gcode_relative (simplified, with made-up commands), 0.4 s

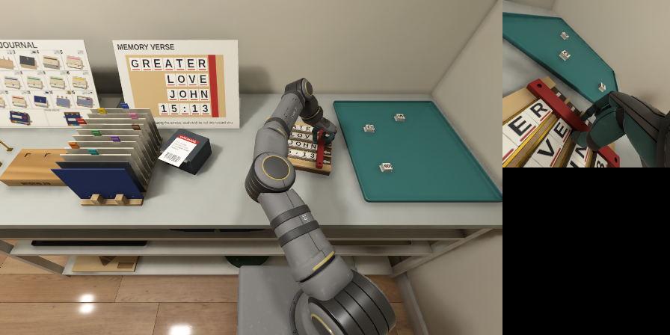R 571 -82 47, 0 -1 -100, -26 -96 1, 13, tips 13 22 104, 14 58 106, 5 38 53. Base. Head 0 53. Camera 15 159 634, 61 0 -80, 0 -100 0

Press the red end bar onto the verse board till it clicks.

G91 G1 X-9.1 Y26.7 Z25.8 A-0.1 B0.0 C7.5 S51.8
M100 (thumb) -0.2 -21.8 0.2
M100 (index) -1.2 21.1 -0.5
M100 (middle) 0.0 0.2 5.3
